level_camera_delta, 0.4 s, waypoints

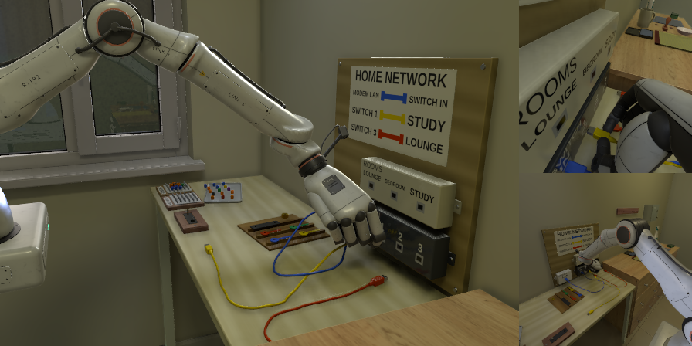R 235 394 886, 38 90 21, 37 6 -93, 1, tips 26 50 154, 26 81 156, 9 64 89, -14 61 79, -31 59 72. Base. Camera 462, 0 26 97, 100 0 0

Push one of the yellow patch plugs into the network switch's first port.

R508500503500500500499t502507497i501492496m500500499r499501500l501500501 B500500500
